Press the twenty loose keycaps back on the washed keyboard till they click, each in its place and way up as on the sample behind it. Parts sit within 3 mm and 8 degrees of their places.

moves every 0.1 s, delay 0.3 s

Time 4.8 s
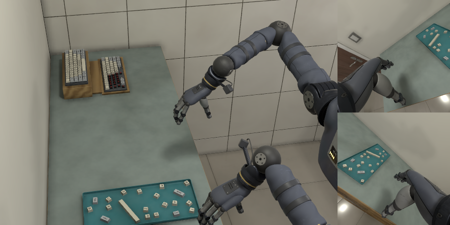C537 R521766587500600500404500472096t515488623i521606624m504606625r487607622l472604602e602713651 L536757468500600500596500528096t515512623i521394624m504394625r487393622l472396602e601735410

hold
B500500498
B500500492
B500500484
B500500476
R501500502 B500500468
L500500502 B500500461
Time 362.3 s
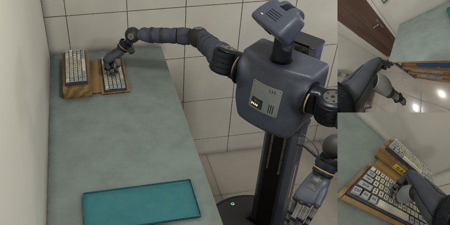C537 R431812732498600500402498482000t513539624i517550625m506543572r491540564l479539558e531757724 L594766477499600500568500574096t515512623i521394624m504394625r487393622l472396602e686740505

R500492501
R501492500i500499500
hold
hold
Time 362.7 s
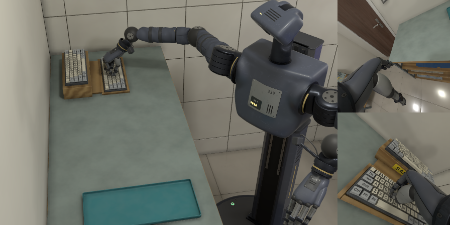C537 R430811733500600500402500482000t514538624i517550625m506543572r491540564l479539558e531756725 L592765477500600500567500574096t515512623i521394624m504394625r487393622l472396602e686740505

hold
hold
hold
hold
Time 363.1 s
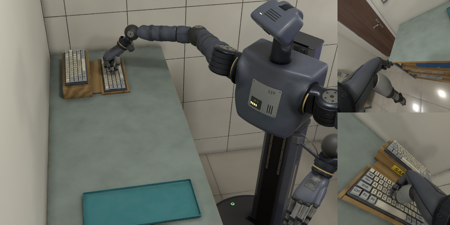C537 R431809733500600500402500482000t514539624i517551625m506543572r491540564l479539558e532756725 L593765477500600500567500574096t515512623i521394624m504394625r487393622l472396602e686740505

hold
hold
R501501491
R503502483500499500500
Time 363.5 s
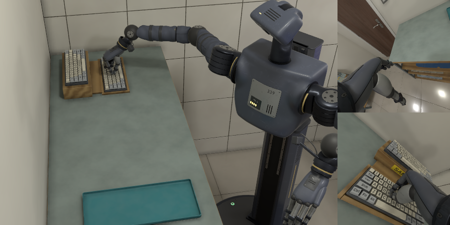C537 R431809733500600500402500482000t514539624i517551625m506543572r491540564l479539558e532756725 L593765477500600500567500574096t515512623i521394624m504394625r487393622l472396602e686740505

R503503487
R502505496
R501508500
R500511500
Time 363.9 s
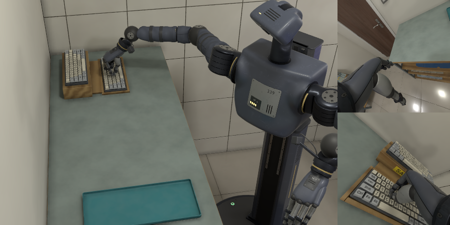C537 R431810728500600500402500481000t514539624i517551625m506543572r491540564l479539558e533755725 L593765477500600500567500574096t515512623i521394624m504394625r487393622l472396602e686740505

R500512500
R500515501
R499515501
R499513501
